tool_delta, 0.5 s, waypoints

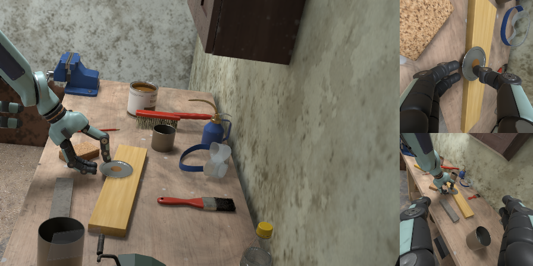R -366 488 956, 68 31 67, 73 -41 -55, 152, tips 0 -92 177, 15 90 178, -15 90 178. L -176 743 1280, 66 74 9, 74 -67 11, 27, tips 0 25 176, 15 -24 178, -15 -24 178. Camera 1672, 7 43 90, 99 -17 0

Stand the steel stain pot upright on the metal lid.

R500500500 L501524517500500500500t500500500i500500500m500500500
